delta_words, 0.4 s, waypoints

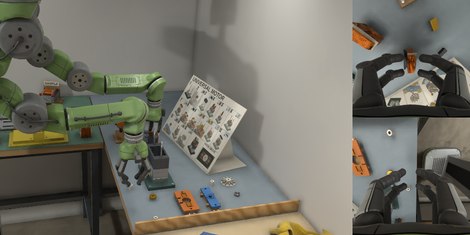R -94 793 1216, 0 100 0, -96 0 -29, 20, tips 18 -18 146, 18 18 147, -18 18 146, -18 -18 146. L -45 854 1674, 1 99 12, 16 -12 98, 28, tips 18 22 130, 18 -22 131, -18 -22 131, -18 22 131. Base. Camera 1703, 3 42 91, 100 -7 0

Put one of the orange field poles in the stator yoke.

R right 1 tipaway 0 open 1t500500500i500500499m500500499r500501500 L right 0 close 13t500494500i500507500m500507500r500493500 B500500500
